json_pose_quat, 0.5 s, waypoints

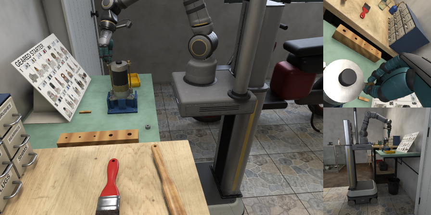R 454 2 1048, 0 0 -100, 36 93 0, 2, tips 16 30 105, 20 48 106, 5 42 104. Base. Camera 323 920 1379, -8 -84 -53, -100 10 0
{"arm": {"position": [0.454, 0.002, 1.048], "rotation": [0.001, 0.183, 0.983, -0.001], "gripper": 0.002, "thumb": [0.016, 0.030, 0.105], "index": [0.020, 0.048, 0.106], "middle": [0.005, 0.042, 0.104]}, "base": [0.000, 0.000, 0.000]}

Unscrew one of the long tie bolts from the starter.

{"arm": {"position": [0.455, 0.002, 1.049], "rotation": [0.002, -0.142, 0.990, 0.001], "gripper": 0.000, "thumb": [0.014, 0.043, 0.100], "index": [0.018, 0.039, 0.102], "middle": [0.005, 0.042, 0.103]}}
